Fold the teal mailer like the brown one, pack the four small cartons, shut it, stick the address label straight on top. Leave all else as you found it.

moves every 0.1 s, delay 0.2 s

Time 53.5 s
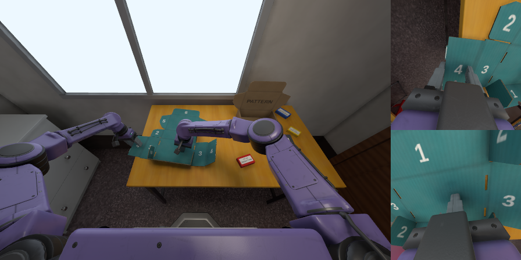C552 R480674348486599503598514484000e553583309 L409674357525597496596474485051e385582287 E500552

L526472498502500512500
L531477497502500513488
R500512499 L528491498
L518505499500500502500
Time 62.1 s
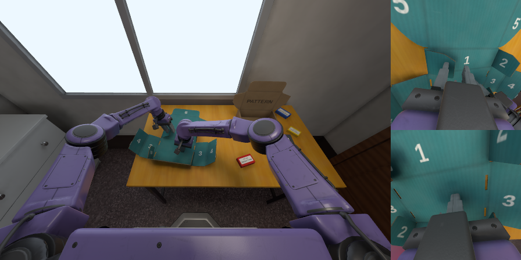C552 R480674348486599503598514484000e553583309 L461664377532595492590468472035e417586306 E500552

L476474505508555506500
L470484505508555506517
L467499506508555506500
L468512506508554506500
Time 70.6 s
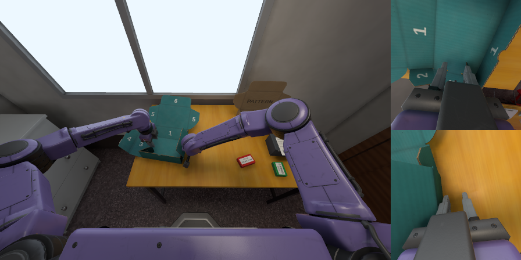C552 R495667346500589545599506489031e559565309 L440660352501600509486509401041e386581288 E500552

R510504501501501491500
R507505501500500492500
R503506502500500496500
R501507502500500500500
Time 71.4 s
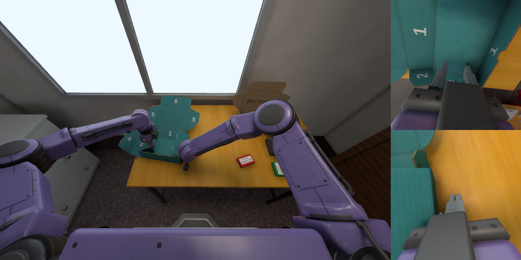C552 R498669347510584553599497487002e553565309 L440660353501600509486509401041e386581288 E500552

R501518502501501500500
R502520502
R502520502
R503519502
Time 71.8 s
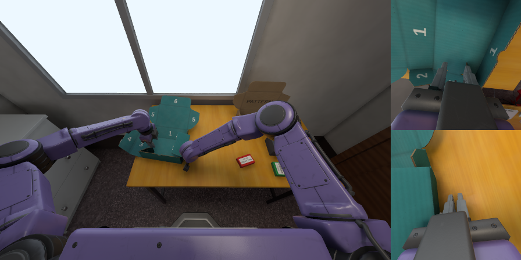C552 R497671347505585553599503487010e554567310 L440661353501600510486510402041e386581289 E500552

hold
R503516503
R503511503
R503506503
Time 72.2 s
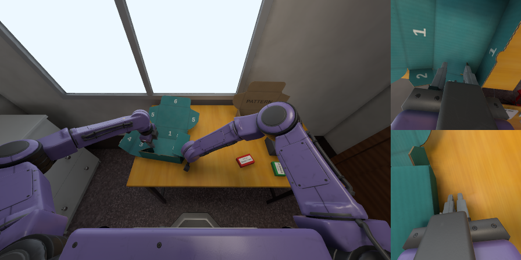C552 R496672348501585552599506487010e555568310 L440661353501600510486510402041e385581289 E500552

R503505503e487503499
Re488504499
R503507503
hold
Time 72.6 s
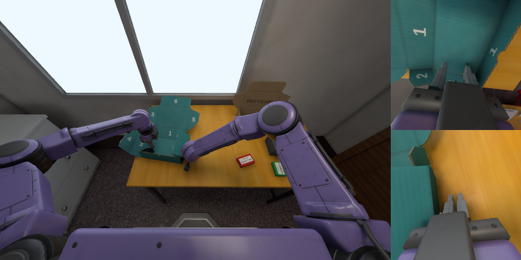C552 R497671347502585552599505487010e555567310 L440660353501600510486510402041e386581288 E500552

hold
hold
L499502508497501497479
L498503514495501495460
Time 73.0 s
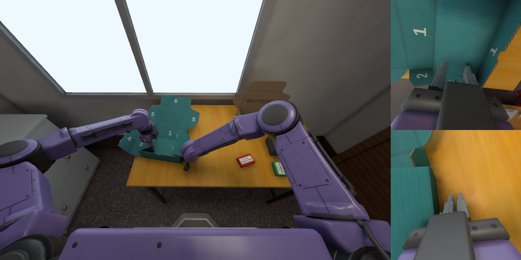C552 R497670347504585553599504487010e555566309 L440660353501600510486510402041e386581288 E500552

L496515517492502493500
L494528516491503493500
L494535511493502495500
L496535507496501497500
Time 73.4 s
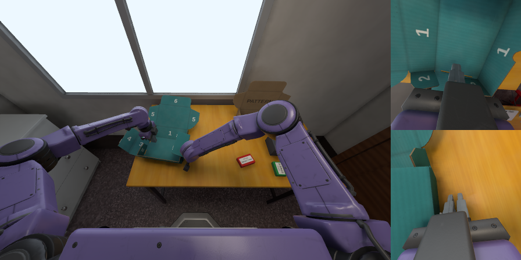C552 R497670347504585553599504487010e555566309 L439662356507600503484504401000e388582290 E500552

L498527503
R504507502502501495490 L499520502
R510500499 L500513501
R518490496 L500509501
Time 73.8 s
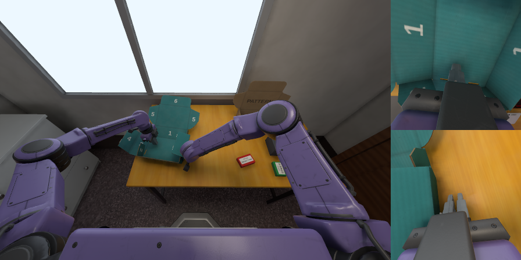C552 R497670347504585553599504487010e555566309 L438673358510599498483500401000e392587293 E500552

R526475492e520475497 L500509501
R531461489500500497500
R529448489494500500500
R521441488488499503500e548456482
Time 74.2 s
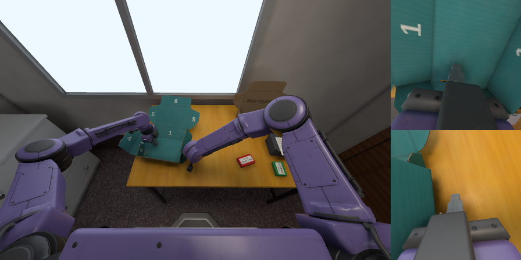C552 R503665345506584554599501486000e558562309 L438674358510599498483500401000e393588293 E500552

R510437491483499506500e548462479 L505508499
R500439494481498507500e541473481 L512508497
R488453499481498507500e523486489 L524508493500499499500e506505503
R478471502483498506500e505499499 L534508489e508506505
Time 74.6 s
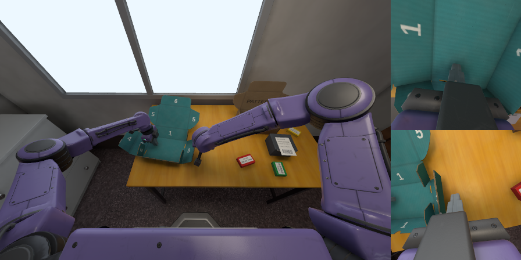C552 R510645341502590542599503487000e573548304 L439674358509600498483500401000e393587294 E500552

R472487504484499506500e491510506 L541508487499498498500e511506507
R469496505486499505500e485515510 L543508486e513505509
R468502506486499505500 L543508485e514504509
R470504507486499505500 L541508485499499499500e515505509
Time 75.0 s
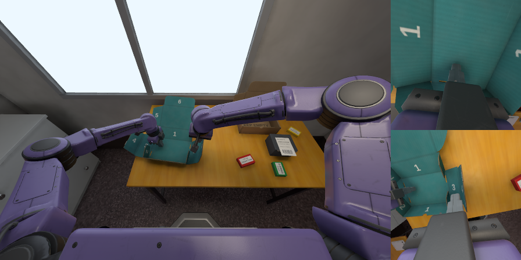C552 R503635341495597524599508487000e578546302 L449674355509600499485501401000e395588295 E500552

R475506506486499506500 L533508488
R481505505487499506500 L525508490499499499500
R489504504 L516508493
hold
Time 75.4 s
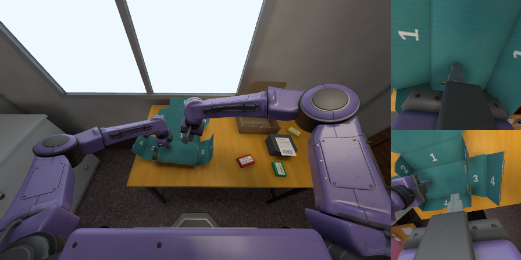C552 R493636342489599507598512487000e572553306 L460674352509600500486501401000e400588298 E500552

R499501501499500501500
L504508497
hold
R500501501
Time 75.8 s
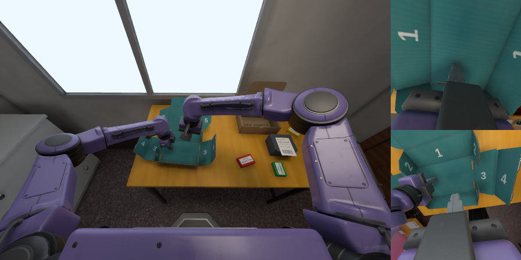C552 R491637343486599502598514487000e570556307 L463674351509600500487501401000e401588298 E500552

R499512502 L502508498498500497500
R498532504 L501507498498500495500
R497550506500499500500e490529507 L500507498498500493500
R496559507e486536508 L499506498498500492500
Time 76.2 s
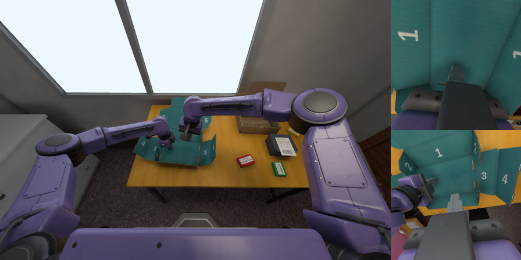C552 R491639343486599502598514487000e570556307 L463674351510599499486501401000e401588299 E500552

R496561506500499500500e487538506 L499506499499500493500
R496561506500499500500e485538504
R496556504e485535503
R498547503500499500500e487531501
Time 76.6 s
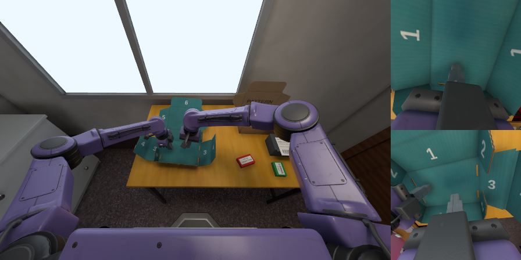C552 R489658344486599501598514488000e565567309 L463674351518598498486501401000e398589296 E500552

R499534502
R499524502
R500517501501499500500 L498503499499500500500
R500512501 L496496499
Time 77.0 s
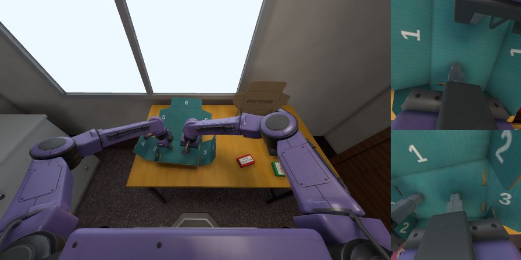C552 R488673345486599501598514489000e561578310 L463674351519598498486501401000e397589296 E500552

R500510501 L495481500498500501500
R500511501 L495461504498500502500e494482500
L494448510497500504515e498476503
L490445516496499507500e505475507
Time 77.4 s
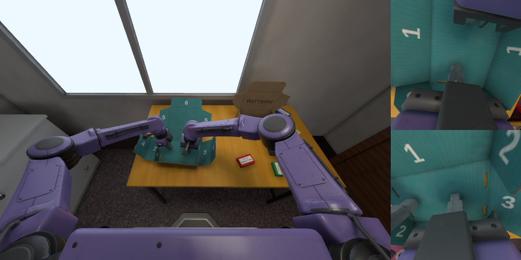C552 R489675346486599502598514489000e560579310 L461671351518598498486500401000e397588296 E500552

L485449525495499509540
L479456534495499510540
L476475539495500510540
L476499539495500510533
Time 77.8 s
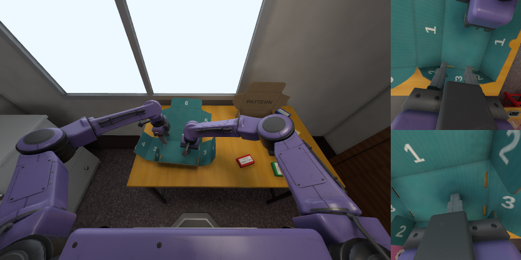C552 R488676346486599502598514489000e560580310 L458653356510599494487495401055e397581298 E500552

L482520530495500508500
L490531519e523516509
L495528505e509515504
L497516495499500501500e497508499
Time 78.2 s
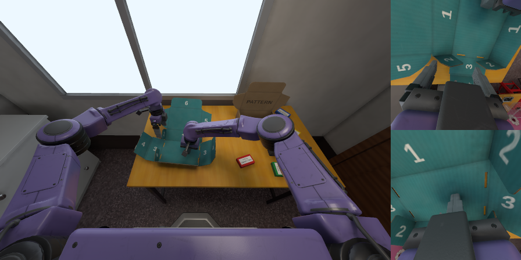C552 R488676346486599502598514489000e560580310 L451651367501599488488489401088e408578304 E500552

L497504486498500501500e489500496
L497495480496500501500
L497494474495500501503
L496496468494500500500
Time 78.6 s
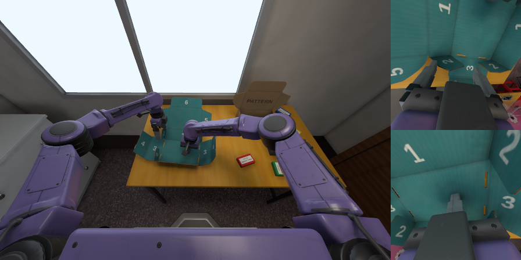C552 R489674346486599502598514489000e560579310 L450655366499599487489486402088e409580304 E500552

L495501465495500500500
L495506465e476499486
L496511470499500500503
L497515477501500500500
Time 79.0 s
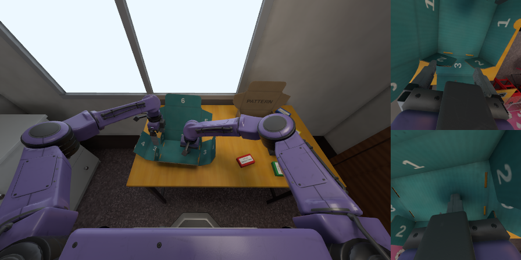C552 R488674346486599502598514489000e560579310 L448653354498598482489482402091e402577301 E500552

L498517486504500499497
L499518496508500499500
L499517504510500498476
L500517508511500499500
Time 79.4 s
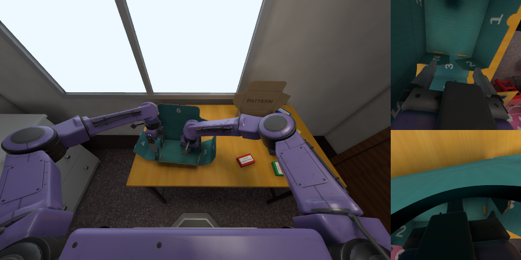C552 R488674346486599502598514489000e560579311 L448655347498599487489486402090e394577297 E500552

L500515507509500499483
hold
hold
hold
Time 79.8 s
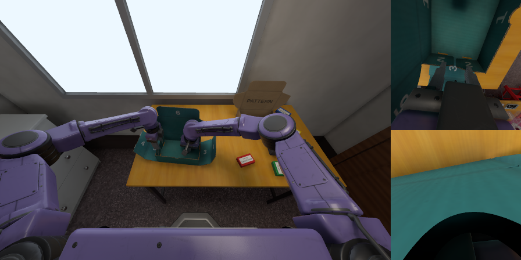C552 R488674346486599502598514489000e560579311 L448657349500600498489498401047e391578294 E500552

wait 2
L499511502500499499500
R500508501 L499512502500498500504
R500498501
R500484501
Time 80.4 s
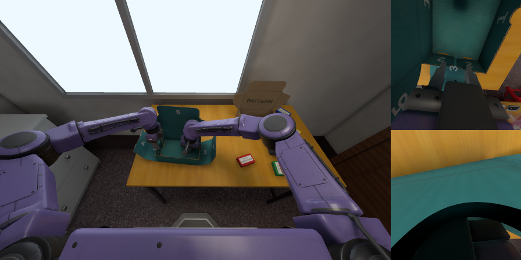C552 R488674346486599502598514489000e560579311 L448657349500600501489501401048e391577294 E500552

R503460502499500500500 L498513501499499500500
R507439503e522462498
R518431502499500502500e535459495 Le501507500
R530435500500500504500e547462491
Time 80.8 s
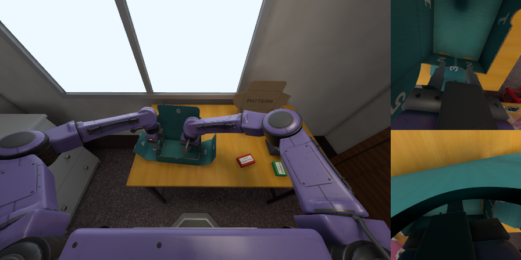C552 R489666346486599502598514489000e561575310 L448657349500600502490502400050e390577293 E500552

R547450498500499506500e563471484
R561465495500499508500e575482476
R572478494500499509500e580493468
R576488494500499510500e580503460
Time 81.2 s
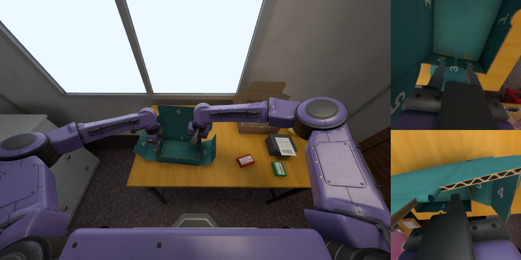C552 R501646345481598503598519490000e576562308 L448658349501600502490502400050e390579293 E500552

R572505494500499509500e571514458
R563523495500500509500e556524462
R542546497500500509500e534532476
R519562500500499509500e516538490
